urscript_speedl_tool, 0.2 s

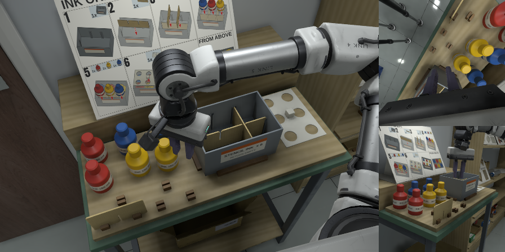R -39 558 361, 0 100 0, -91 0 41, 21. Camera 716, -4 79 61, 100 5 0

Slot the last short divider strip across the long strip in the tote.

speedl(in_tool([0.146, 0.089, -0.002, 0.00, -0.03, 0.71]), a=5)
rq_move(200)
